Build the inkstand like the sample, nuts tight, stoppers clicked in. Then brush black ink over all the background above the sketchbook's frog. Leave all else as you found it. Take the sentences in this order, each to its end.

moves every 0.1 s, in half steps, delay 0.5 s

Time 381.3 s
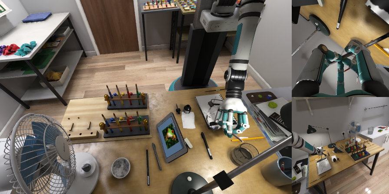C550 R586640315482557420595489471006t500493631i528496648m506512634r493512634l471494649e611528432

R534498504500494500500
R527498506
R513496514
R500496523
R495498526
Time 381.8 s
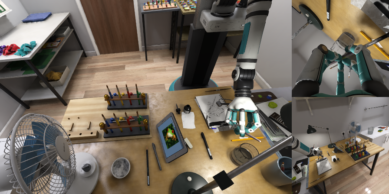C550 R598640316487557419597489477006t500493631i528496648m506512634r493512634l471494649e616527432

R493500525
R479498515500502500500
R463498504502506501500
R452498499502508499500
R446498499500508500500
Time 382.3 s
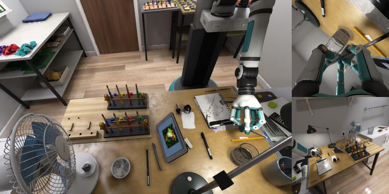C550 R603640319488557419597489478006t500493631i528496648m506512634r493512634l471494649e618524433

R438498499500508500500
R436498498500508500500
R434498500500510500500
R434498498500510500500
R438498499500508500500
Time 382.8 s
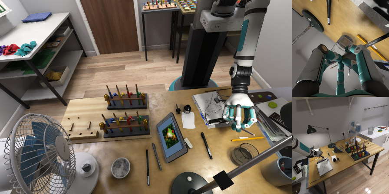C550 R594640321485558420596489474006t500493631i528496648m506512634r493512634l471494649e615524434

R442496498499508502500
R452498499499508502500
R460496501500506500500
R477490502
R493482502
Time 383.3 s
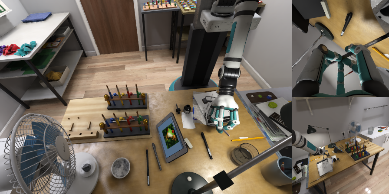C550 R576640320478558421593489466006t500493631i528496648m506512634r493512634l471494649e608526434

R498472508
R491462516498502501500
R478456539490502507500
R465454563482504513500
R462454574476504518500
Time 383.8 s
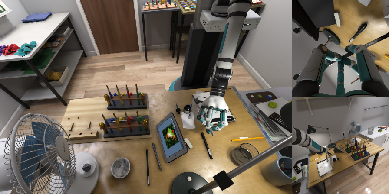C550 R566639319474557422592489461006t500493631i528496648m506512634r493512634l471494649e603528434

R466458575473504521500
R468462574473506521500
R468466574473508521500
R469472570478508519500
R470480560483506514500
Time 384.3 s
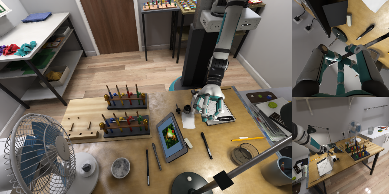C550 R560628329469547418591491460006t500493631i528496648m506512634r493512634l471494649e602519440

R482488534490504507500
R492496512
hold
hold
R496508505499502502500
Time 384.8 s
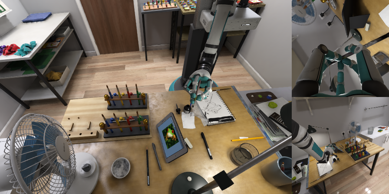C550 R551618349457521412590499456006t500493631i528496648m506512634r493512634l471494649e598514445

R493518508
R494514507
hold
hold
hold
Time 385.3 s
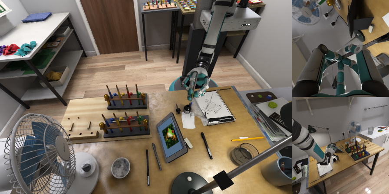C550 R549617352456517412589500455006t500493631i528496648m506512634r493512634l471494649e596514446

R506496514502500499500
R511496526505500497500
R513502533
R513510533502500499500
R511516528503500497500
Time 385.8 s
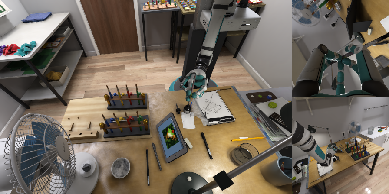C550 R548620353455517412589500454006t500493631i528496648m506512634r493512634l471494649e595516445

R510520524
R508524521502502499500
R509526519504502499500
R509522519
R508518517
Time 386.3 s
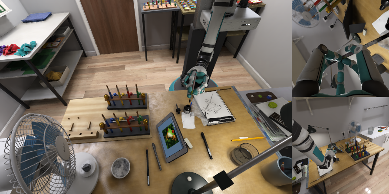C550 R551622360455521413589500454006t500493631i528496648m506512634r493512634l471494649e596514447

R503510511
R501502504
hold
hold
R500504500502500499500
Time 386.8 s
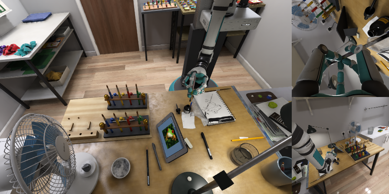C550 R553629365455523414588500453006t500493631i528496648m506512634r493512634l471494649e595516445

R501512498
R501516498503498497500
R499514498505498497500
R501512496
R504510495
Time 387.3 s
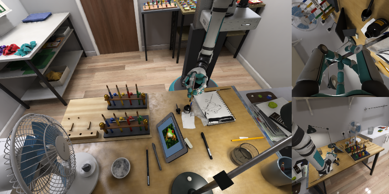C550 R553630366455524414588500453006t500493631i528496648m506512634r493512634l471494649e595517445

R507506492501498498500
R510500488
R510498488500498500500
R510498488
R510498488500496500500
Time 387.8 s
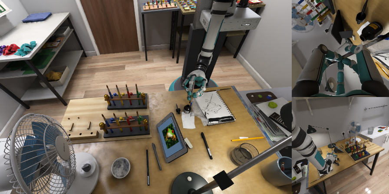C550 R554634364456527414589500454006t500493631i528496648m506512634r493512634l471494649e594519444

R509498490
R507498490500498500500
R507498490
R504498495500498500500
R502498499
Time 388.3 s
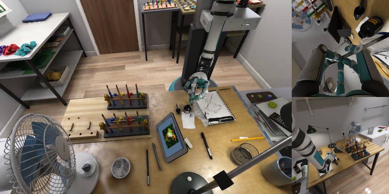C550 R556635360458528414590500456006t500493631i528496648m506512634r493512634l471494649e595520442

hold
hold
R503498497
R507498490
R508498488500498500500
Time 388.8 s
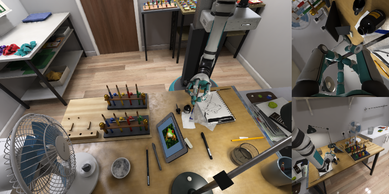C550 R558635358460528413591500458006t500493631i528496648m506512634r493512634l471494649e596521441

R508498488
R506498487499498502500
R506498487499496502500
R508498488
R508498488501498498500
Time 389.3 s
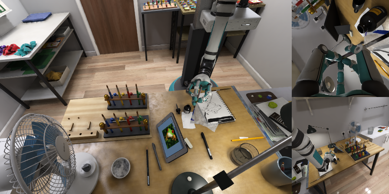C550 R559635356460528413591500458006t500493631i528496648m506512634r493512634l471494649e597521441

R508498486
R508496486500498500500
R510498488
R507498492500498500500
R504498495
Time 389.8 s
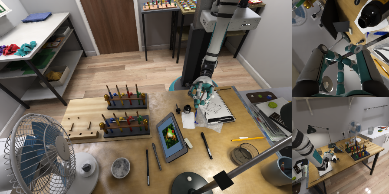C550 R561635352462528412592500460006t500493631i528496648m506512634r493512634l471494649e598522440

hold
hold
hold
R493488504
R484474506498502501500
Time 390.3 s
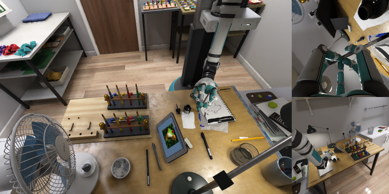C550 R563635348464528411593500462006t500493631i528496648m506512634r493512634l471494649e600522439

R485456508495502503500
R491440510493502502500
R482438513493504502500
R466444515491506504500
R453462518491508504500
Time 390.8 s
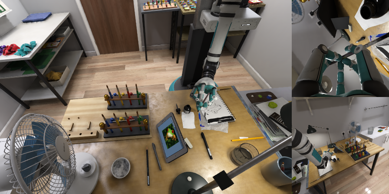C550 R562633348463528411592500462006t500493631i528496648m506512634r493512634l471494649e599522439

R449482519493510504500
R463502512495508503500
R479514507
R493510502
hold
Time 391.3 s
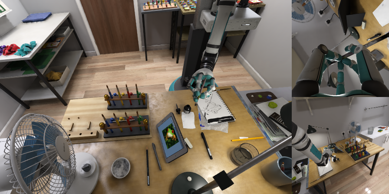C550 R555619351459520411591500458006t500493631i528496648m506512634r493512634l471494649e599514445

hold
R502512507
R504526509
R505534510
R505536512
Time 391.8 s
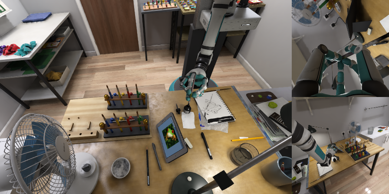C550 R548620353455517412589500454006t500493631i528496648m506512634r493512634l471494649e595516445

R505532512
R504526509
R503514505
hold
hold
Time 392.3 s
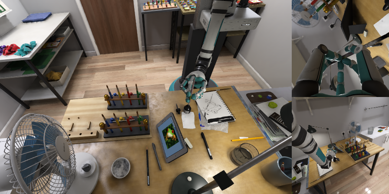C550 R549626355455518412589500454006t500493631i528496648m506512634r493512634l471494649e594519443

R499496502
R498484499
R497466495
R496450493
R496444491
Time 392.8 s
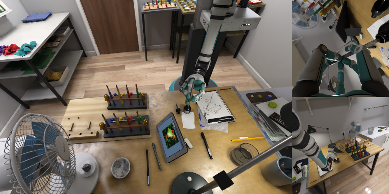C550 R549631356455517412589500454006t500493631i528496648m506512634r493512634l471494649e593524441

R503454484501498498500
R511474476503496497500
R520498458511496491500
R529516442517494486500
R530526434521494483500
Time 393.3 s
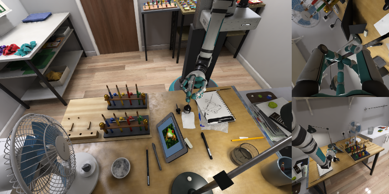C550 R549623355455517412589500454006t500493631i528496648m506512634r493512634l471494649e594519444

R530532432525494480500
R531534430527494479500
R533534430526494481500
R535536437521496483500
R534538445518496487500
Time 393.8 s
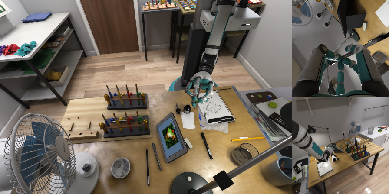C550 R554622343460529413591497458006t500493631i528496648m506512634r493512634l471494649e598515445

R525534465511496491500
R515526485
R505518497
R499512502
R497506512
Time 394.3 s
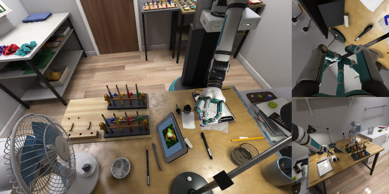C550 R563633324472554421591490460006t500493631i528496648m506512634r493512634l471494649e603521438

R496502522500502500500
R495500526
R499502527
R513500518
R530500511500496500500
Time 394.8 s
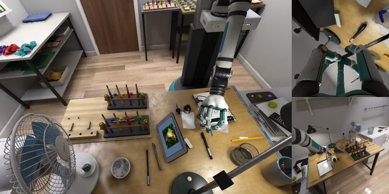C550 R566639320474557422591489461006t500493631i527496648m506512633r493512634l471494649e603528435

R546502507499494502500
R554500507498492501500
R562500508498490499500
R564500508500490500500
R569500507500492500500
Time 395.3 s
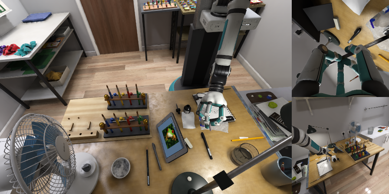C550 R567639325474558423591488461006t500493631i527496648m506512633r493512634l471494649e603525436

R566500509498492499500
R564500508498490499500
R558500506498490499500
R550500506498492499500
R541500508498494499500
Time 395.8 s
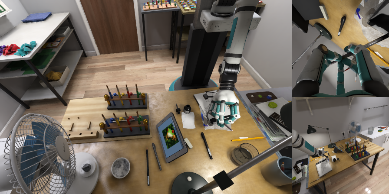C550 R583639327480558421594489469006t500493631i527495648m506512633r493512634l470495649e609522436

R523500515
R503500518
R484500512498504499500
R470500504498506499500
R459498499498506499500
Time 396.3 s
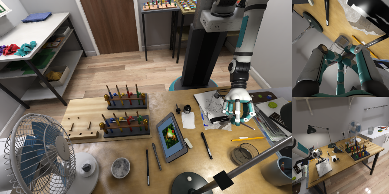C550 R599639328487558419597489476006t500493631i527495648m506512633r493512634l470495649e616520436

R453498497499506502500i499504499
R449498498499508502500
R445498497498508499500
R443498496498508499500i500505498
R442500498499508502500
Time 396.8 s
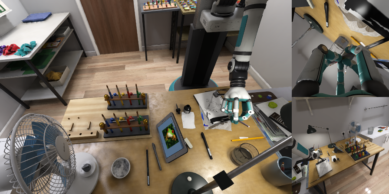C550 R596640330486558420596488474006t500493631i527497648m505512633r492512634l471493650e616519437

R443498496499508502500
R445498497500508500500
R449498498499508502500
R452498499498508501500
R461498499
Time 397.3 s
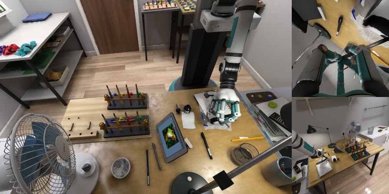C550 R581640329480558421594488467006t500493631i527498647m505512633r492512634l471493649e610521437

R467496499499504502500
R481490501
R495484503
R496472505
R492464512498502501500
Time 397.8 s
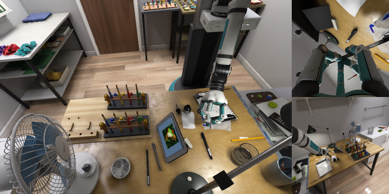C550 R567640328474557422591488461006t500493631i527498647m505512633r493512634l471493649e604524437

R480456532490502507500
R472452548482502513500
R469454558476504518500
R473458559474504519500
R475462559473504521500
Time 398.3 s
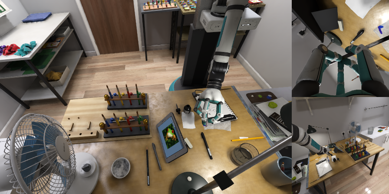C550 R563635328472557423591489459006t500493631i527497647m506512633r493512634l471493649e602522438

R475466559475504522500
R471474556478506519500
R472482548483506516500
R478500531489506509500
R487512517
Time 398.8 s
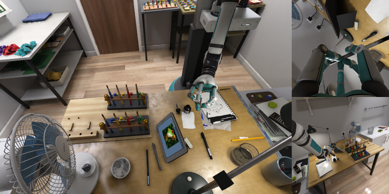C550 R555623341463536415591494458006t500493631i528497647m506512633r493512634l471493649e600514444

R494510507
hold
hold
hold
R502498507497500503500
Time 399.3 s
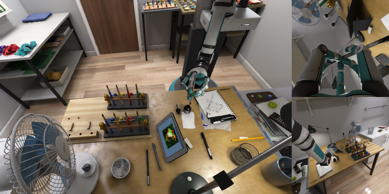C550 R549619353455517412589500454006t500493631i528497647m506512633r493512634l471493649e596514446

R503496511493500504500
R506496516486500506500
R507496519483502508500
R506502516486502506500
R504506514490500505500
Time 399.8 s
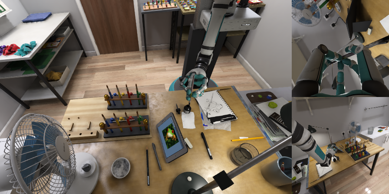C550 R548620354455517412589500454006t500493631i528497647m506512633r493512634l471493649e595516445

R504518509
R502526507498500501500
R503532505
R503532505
R503528505
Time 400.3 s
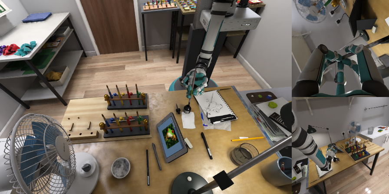C550 R549620357454504412589500453006t500493631i528497647m506512633r493512634l471493649e594520443

R503522505
R501512504
hold
hold
R501494502
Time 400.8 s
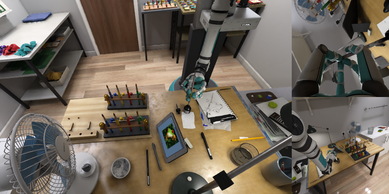C550 R550628359454502411589500454006t500493631i528497647m506512633r493512634l471493649e592528439

R500482500
R499468498
R497452497
R499442496
R508452494500498500500
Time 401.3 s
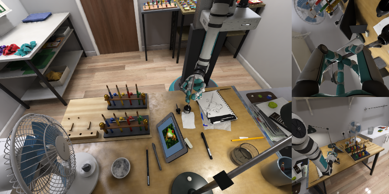C550 R550630359454502411589500454006t500493631i528497647m506512633r493512634l471493649e591531438

R521468492502496499500
R540490483508492494500
R558506471513488491500
R569514464520486489500
R574520459525486486500
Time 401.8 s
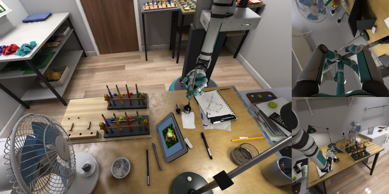C550 R550619358454502411589500454006t500493631i528497647m506512633r493512634l471493649e593522442

R573520457527488485500
R569522457527488485500
R568524459527488485500
R570526458527488485500
R577528458525488484500
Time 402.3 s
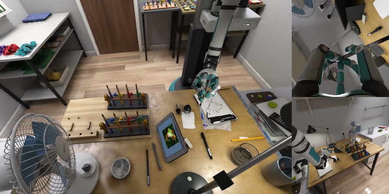C550 R565620350463517408593498463006t500493631i528497647m506512633r493512634l471493649e600516443

R580530461525490486500
R576530468522490490500
R567528476515492490500
R543526487508494494500
R520522495
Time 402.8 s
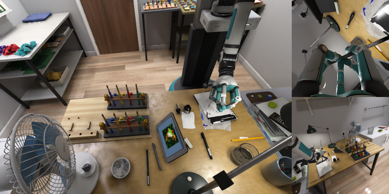C550 R585628338478544413596493472006t500493631i528497647m506512633r493512634l471493649e610512442

R506518500
R501512502
R497506510
R493502517
R480500511500502500500
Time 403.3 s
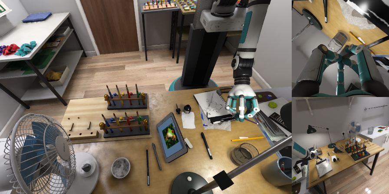C550 R602637331487558419597489477006t500493631i528497647m506512633r493512634l471493649e618516438

R464498502498506499500
R453498497498508499500
R445498495500508500500
R439498495500508500500
R435498496498510501500
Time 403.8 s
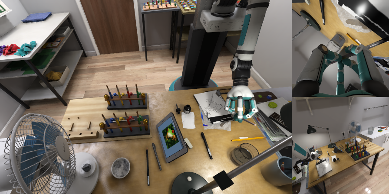C550 R602640332488558419597489477006t500494631i527498647m505512633r493512634l471493649e618517437

R435498496498510501500
R437498494499510502500
R441498495500508500500
R445498497500508500500
R451498498499508502500
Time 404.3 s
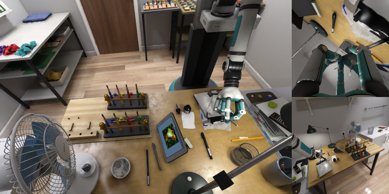C550 R587640331482558420595488470006t500494631i527498647m505512633r493512634l471493649e612519437

R461498499498506501500
R477498506
R492498512
R513498512
R533500509500496500500
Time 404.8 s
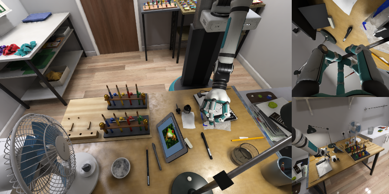C550 R571640329475558422592489462006t500494631i527498647m506512633r493512634l471493649e606522437

R546500507500494500500
R552498507499492502500
R560498507499490502500
R562500508500490500500
R564500508498492499500
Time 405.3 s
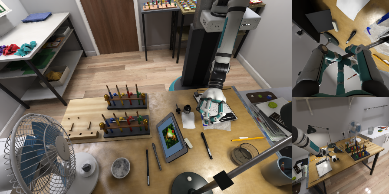C550 R569640331474557422591488461006t500494631i527497647m505512633r493512634l471493649e604522438

R564498508498492499500
R562498508500490500500
R556500508500490500500
R546500507498492499500
R538498505498494499500
